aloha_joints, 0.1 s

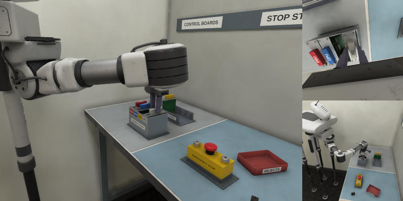R joints 39 99 -87 119 99 -88 61, 637 150 120, 0 0 -100, 32 -95 0, 29. Torso joints 664. Base. Camera 383 -584 399, 29 91 -30, 96 -29 3
[0.686, 1.722, -1.526, 2.073, 1.727, -1.537, 1.065, 0.26, 0.664, 0.000, 0.000, 0.000]

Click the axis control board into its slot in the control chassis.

[0.655, 1.749, -1.476, 2.023, 1.775, -1.578, 1.056, 0.26, 0.664, 0.000, 0.000, 0.000]
